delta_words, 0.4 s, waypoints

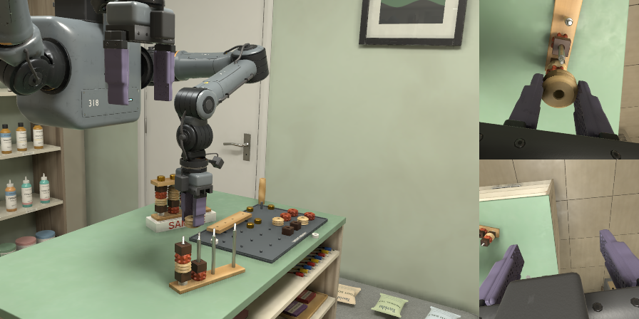R -139 48 674, 0 100 0, -43 0 -90, 94. L -102 382 1101, 0 100 0, 65 0 -76, 38. Base. Camera 563, 1 20 98, 100 -4 0

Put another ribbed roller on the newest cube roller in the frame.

R right 0 L right 14 down 12 away 12 tipaway 0 close 38 B500500500
